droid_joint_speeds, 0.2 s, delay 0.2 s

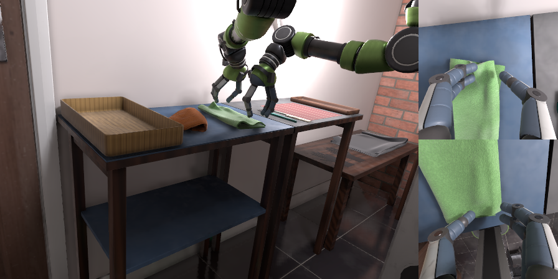R joints -6 -5 101 38 -85 106, 444 -120 827, 0 -1 -100, -18 -98 1, 43, tips 0 -32 146, 12 29 146, -12 27 146. L joints -32 34 46 31 -51 90, 648 -147 830, 41 3 -91, -15 -98 -10, 40, tips 0 28 145, 12 -27 147, -12 -31 146. Torso joints 687. Base. Camera -157 602 1026, 72 -62 -32, -63 -77 9

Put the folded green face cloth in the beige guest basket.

[-0.22, 0.16, -0.08, -0.06, 0.06, 0.22, 0.71, 0.000, 0.000, 0.000, 0.000, 0.000, 0.000, 0.000, 0.000, 0.000, 0.15, -0.17, 0.37, 0.01, -0.24, -0.03, 0.72, 0.000, 0.001, -0.002, 0.000, -0.002, -0.001, 0.000, 0.010, 0.001, 0.000, 0.000, 0.000, 0.00]
